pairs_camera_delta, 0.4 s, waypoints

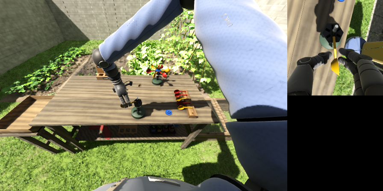R -113 53 705, 27 75 61, 19 58 -80, 18, tips 0 -21 177, 15 20 178, -15 20 178. Base. Camera 1509, 0 -72 -70

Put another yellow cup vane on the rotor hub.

position x=+27 y=-54 z=-48 rotation rx=-0.3 ry=+0.6 rz=+0.8 grip=+1 thumb thumb_x=+0 thumb_y=+0 thumb_z=+0 index index_x=+0 index_y=+0 index_z=+0 middle middle_x=+0 middle_y=+0 middle_z=+0 | base forward=+0 left=+0 turn_left=+0.0
